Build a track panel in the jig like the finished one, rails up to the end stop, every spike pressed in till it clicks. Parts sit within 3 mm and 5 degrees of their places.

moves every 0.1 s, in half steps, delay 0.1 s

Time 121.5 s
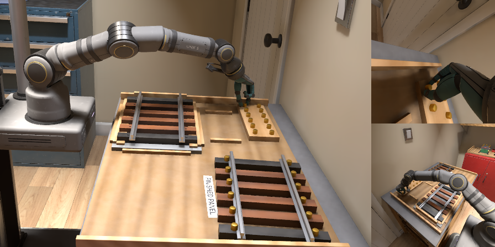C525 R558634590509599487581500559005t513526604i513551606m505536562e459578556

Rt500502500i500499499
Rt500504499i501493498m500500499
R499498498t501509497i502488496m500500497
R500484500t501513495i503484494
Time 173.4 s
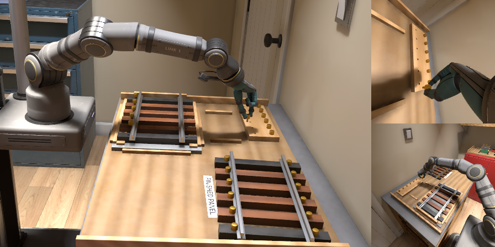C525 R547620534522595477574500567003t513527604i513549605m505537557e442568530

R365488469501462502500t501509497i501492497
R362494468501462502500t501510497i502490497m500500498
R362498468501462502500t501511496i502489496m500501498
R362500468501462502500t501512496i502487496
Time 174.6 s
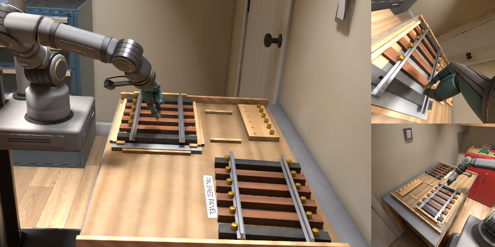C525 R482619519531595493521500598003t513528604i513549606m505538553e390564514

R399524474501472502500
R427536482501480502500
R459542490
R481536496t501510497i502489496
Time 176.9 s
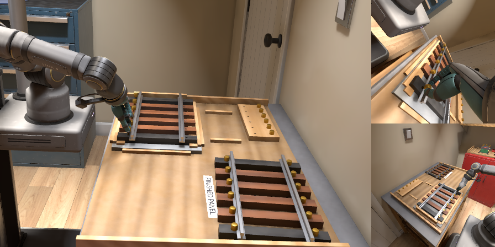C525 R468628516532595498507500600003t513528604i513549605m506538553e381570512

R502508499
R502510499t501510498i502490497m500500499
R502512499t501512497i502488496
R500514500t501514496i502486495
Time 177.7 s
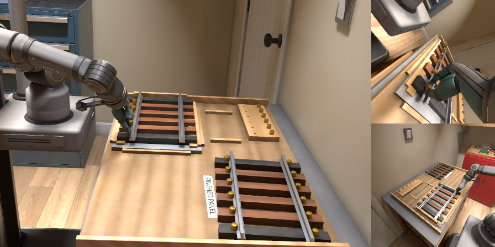C525 R468630516532595498507500600002t512529604i513549605m506538552e381570512

hold
Rt502510497i502490497
R502504499t500499500i501500500
R502502499i500501500
Rt500498500i499501500
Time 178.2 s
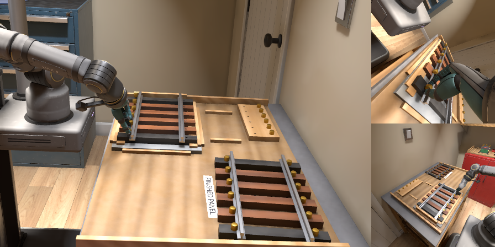C525 R468630516532595498507500600004t511527604i513551606m506538552e381570512

R502494499t500498500i499501500
R503486501t500497500i499502500
R507470503500502500500t501493500i500509499m500499504
R514456510t501494500m500499503
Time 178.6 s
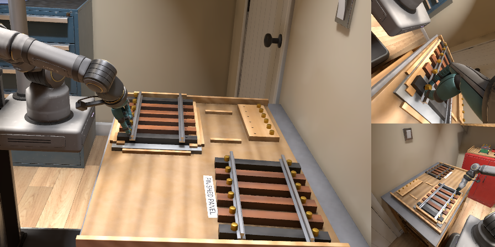C525 R468628516531595498507500600009t511524604i513553606m506537553e381570512

R542454530499508498500i500508499m500499506
R574462555501514497500i500502500m500500505
R603476575500522496500m500500505
R617488585500524496500m500500504
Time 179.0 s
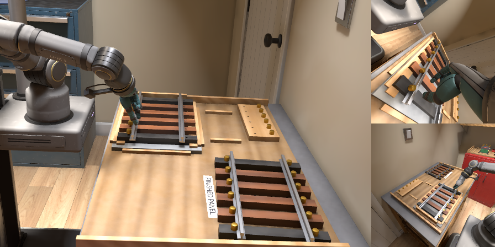C525 R480622524532594495515500599016t512520604i513560605m506536560e386566513

R620496590499526494500
R623498591499524494500
R623500591499524494500
R623500591499524494500
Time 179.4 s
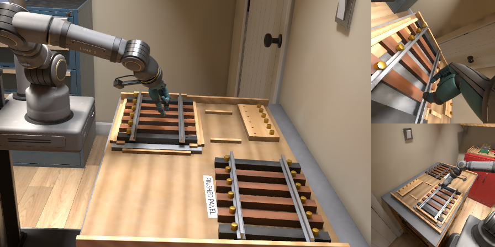C525 R499621538533594490528501596016t512520604i513559605m506536562e401561515

R623500591499526494500
R623498591499526494500
R624498592497526492500
R624498592497526492500
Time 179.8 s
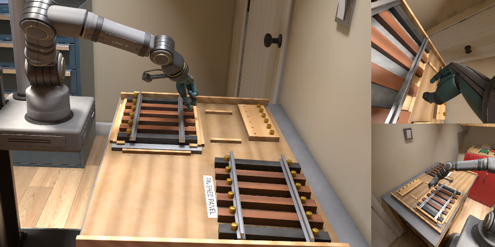C525 R516622551534593485540501592016t512519604i513559605m506536562e418558522

R624498592497526492500
R623498591497526492500
R623500591497526492500
R623500591497524492500
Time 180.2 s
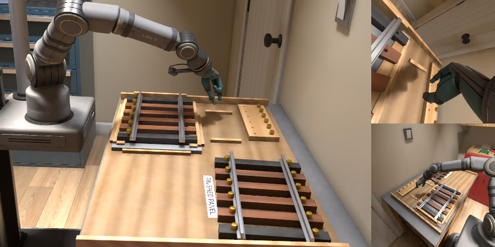C525 R539621567534592478554500584016t512519604i513559605m506536562e435558535

R624500592497524495500
R624502590497524495500
R623510591496524493500
R617520585496524493500
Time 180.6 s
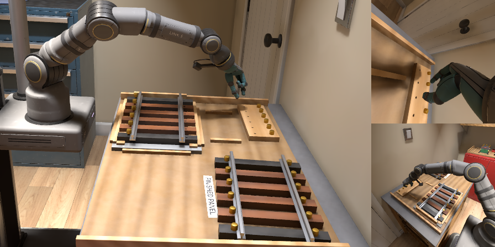C525 R556622579532591474563500577016t512519604i513559605m506536562e451566551

R598536573494520494500
R575550557495516496500
R546552535
R523546518498506497500
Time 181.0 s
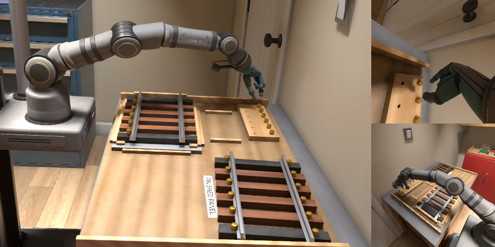C525 R569628590531590469570500571016t512519604i513559605m506536562e462583566

R508530505
R503516501
hold
hold
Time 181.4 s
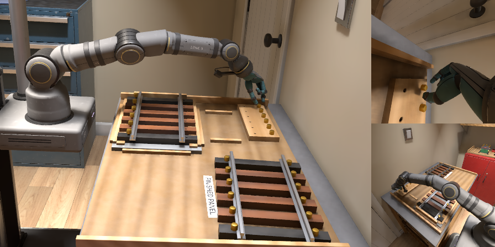C525 R571632591532589468571500570016t512519604i513559605m506536562e462586567

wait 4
R499498498
R498498497
hold
hold
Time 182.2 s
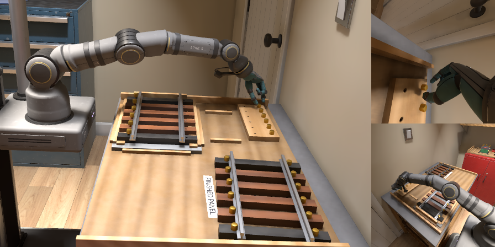C525 R570632590532589468571500570016t512519604i513559605m506536562e462586567

hold
hold
R498508497t501504500i500496500
R495516496
R495516496i500496500
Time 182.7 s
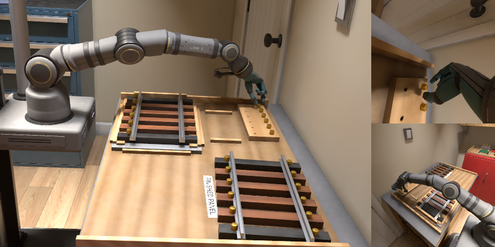C525 R570633590532589468571500570012t512522604i513557605m506536562e462585567

Rt500503500i500496500
Rt500503500i500496500
R500500500i500496500
Rt500503500i500495500
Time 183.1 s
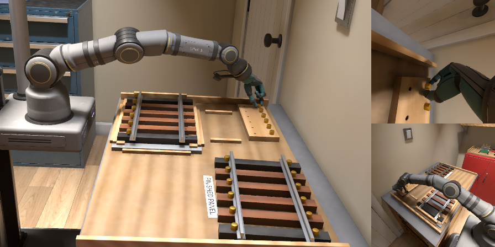C525 R570634590532589468571500570007t513525604i513553605m506536562e462585566

Rt500503500i500501500
Ri500501500
R499498498t500503501
R499484498t500503501
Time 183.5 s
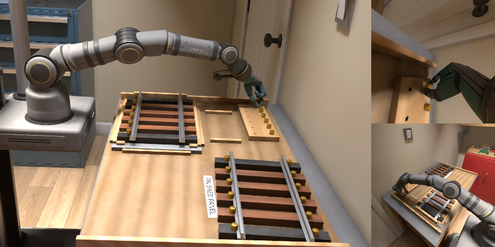C525 R570634590532589468571500570004t513528604i513553605m506536562e462585566

R499466498t500504500
R487442499500496500500t500506500
R467428497500490500500t500505498i501494498
R435432494500480500500t501509497i502488497m500500498
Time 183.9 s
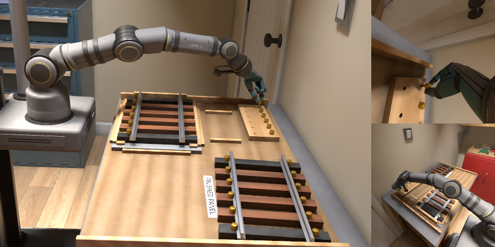C525 R568627590533589468570500572002t513531605i513554606m506536562e461580565

R402446490501470502500t501513495i502484495m500500497
R376466490501462502500
R362480490500456500500t501514495m500500497
R357492490498456501500m500500497
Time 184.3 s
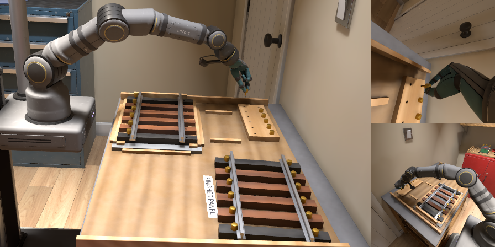C525 R549620589539589476553499585001t513531605i513552605m506537558e448563552

R357498490498454501500t502514495e411448410
R357500490499454503500
R360500491501454502500m500500497
R363502492501456502500
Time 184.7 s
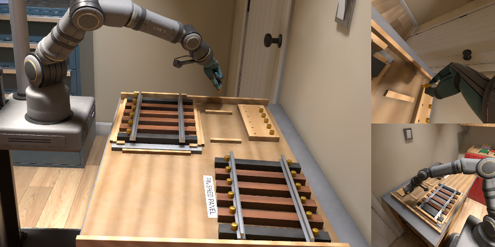C525 R526620588543589486531500595001t513531605i513552605m506537556e434555539

R369506490501458502500
R386514491501462502500
R408520492501468502500m500501498
R439524496501478502500
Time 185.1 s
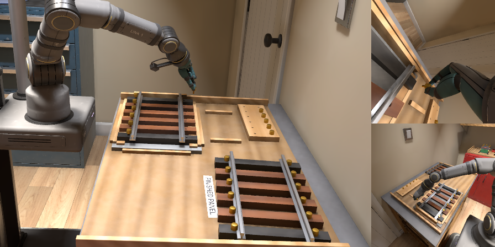C525 R510622587545589494513500599001t513531605i513552605m506537554e422555528

R466526498
R486520500
hold
hold
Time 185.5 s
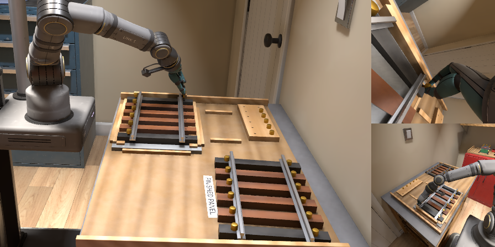C525 R505626587545589497508500600001t513531605i513552605m506538552e421557525

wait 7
R503500501
hold
hold
hold
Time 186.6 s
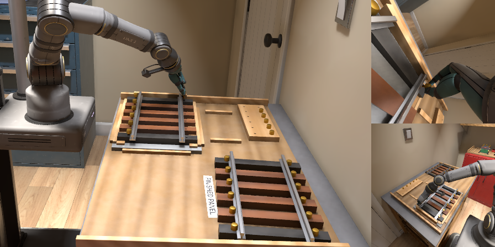C525 R506626587545589497508500600001t513531605i513552605m506538552e421557525

hold
R502504499502500499500t502515494
R503510498504500500500
R504512500i503485495
R504512500
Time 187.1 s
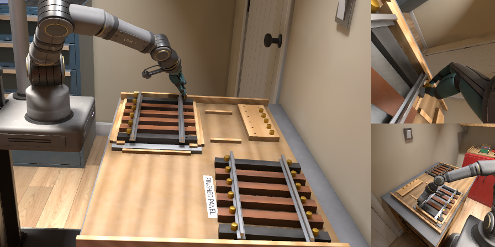C525 R506627587545589498508498600001t513531604i513552605m506538552e422558524

R504510500
R502510499
R501510497
R501512497
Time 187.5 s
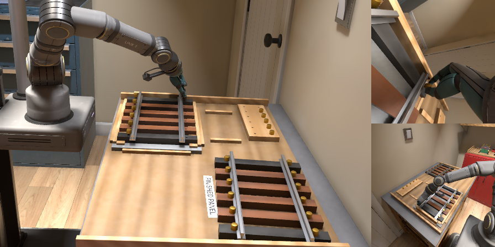C525 R506628587545589498508498600001t512531604i514552606m506538552e423559524

R501512497
R502514499
hold
Rt505513495
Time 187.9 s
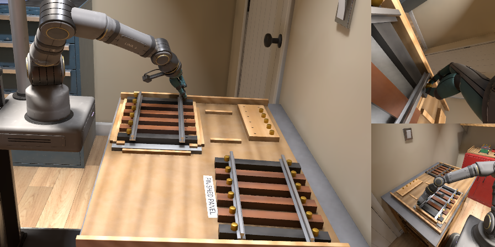C525 R506629587545589498508498600000t511532604i514552606m506538552e423559523

hold
hold
R501504497
R499500498501500502500
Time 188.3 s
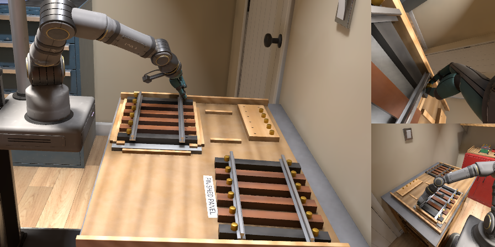C525 R506629587545589498508498600001t511532604i514552606m506538552e423559523

R497500495513500501500
R495500492524500501500t505514495i501485494
R495502492524500501500
hold
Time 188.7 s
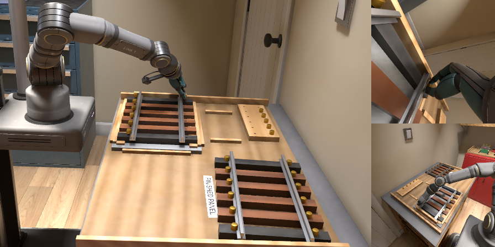C525 R506629586545589507508489599001t513531604i513552605m506538552e422564518

R499504498
R499506498
R499508498
R500510500
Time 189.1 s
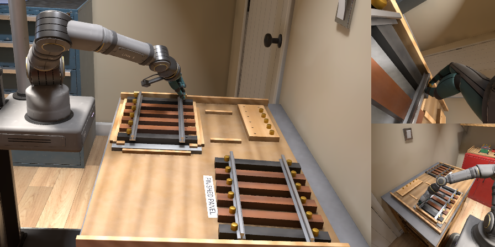C525 R506629586545589509508486599001t513531604i513552605m506538552e422566516

Rt505514495
R500508500
hold
hold
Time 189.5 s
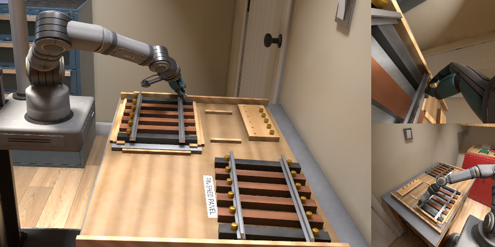C525 R506630586545589509508486599001t512531604i513552605m506538552e422566516

Rt503507498i501492498
R500506500t500499500i500499500
R500504500i500501500
Rt500498500i500501500
Rt501498500i500502500
Rt501497500i500502500
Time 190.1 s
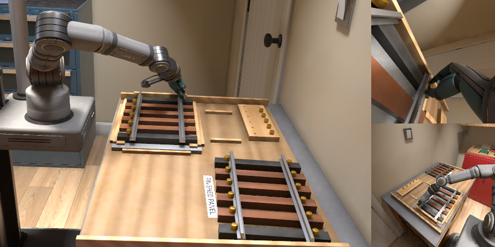C525 R505630586545589509508486599004t511529604i513555606m506538552e422566516

Rt501490500i500507499m500499504
Rt502488501i500505500m500499505
Rt502487500i500502500m499500506
R500498500t503490500m499500505
R499492498i500499500m500500505
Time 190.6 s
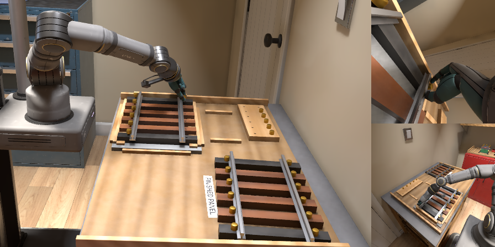C525 R506630586545589509508486599017t511518604i513559605m505537558e422566516

R502486499t504495500m500500502
R511474498500504500500t504497501m500500502
R527464497499510498500t504499501
R562464497497520499500t502502501
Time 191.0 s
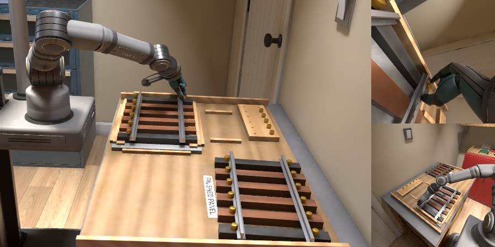C525 R506628586545589509509486599021t514514604i513559605m505537561e422564517

R597470493493530500500t499505500m500500501
R625482493491538501500t498505500
R640488490491544501500
R645492490491546501500
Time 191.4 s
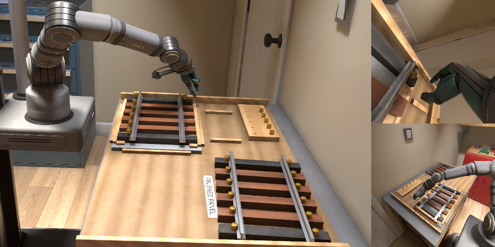C525 R521624584544590498524490596017t514518605i513559605m505536562e431560528

R646494489491548501500
R647496490491548501500
R647498490491546501500
R646504491491546501500
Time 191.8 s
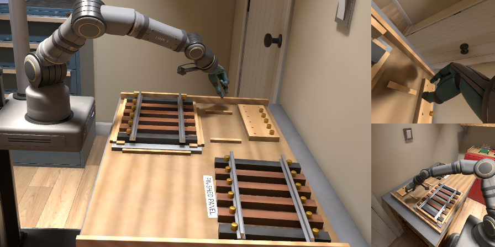C525 R547623582539590482551495586016t513519605i513559605m505536562e445562544

R638514491491544501500
R616530493491538501500
R589544496493528500500
R554548497494518499500
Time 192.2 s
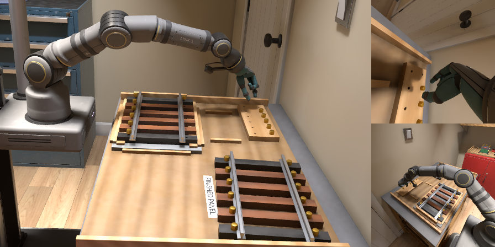C525 R565626580533590471567499574016t513519605i513559605m505536562e459577558

R528542496
R511528498
R503514498
hold
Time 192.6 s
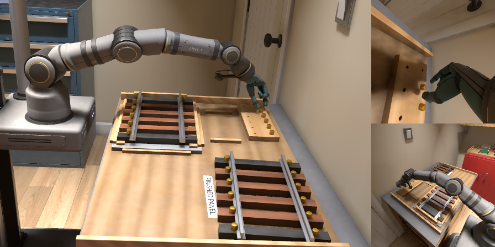C525 R570632580532589468571500570016t513519605i513559605m505536562e462583562

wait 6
R499498498
hold
hold
hold
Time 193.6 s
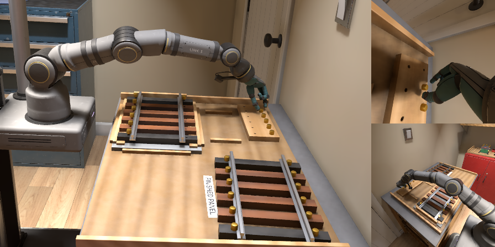C525 R570632580532589468571500570016t513519605i513559605m505536562e462583561

R499508498t499505500i500495500
R499516498
R499516498i500495500
Rt500505500i500495500
Rt500505500i500495500
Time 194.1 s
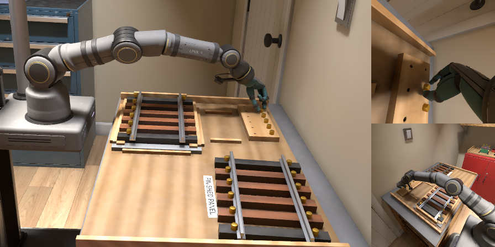C525 R570634580532589468571500570009t512524605i513554605m505536562e462583561

Rt500505500i500495500
Rt500505500i501494500
Rt501503499i501496499
Rt501508497i501492497m500500499
